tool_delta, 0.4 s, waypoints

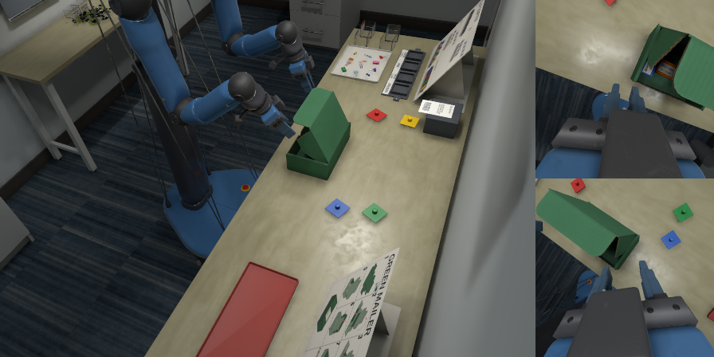R -16 857 1007, 49 85 21, 33 4 -94, 51. L 71 931 1304, 31 95 -7, -23 0 -97, 20. Base. Camera 1923, -6 73 68, 100 8 0

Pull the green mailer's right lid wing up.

R496436549461522535492 L499499499500500500500 B500500500
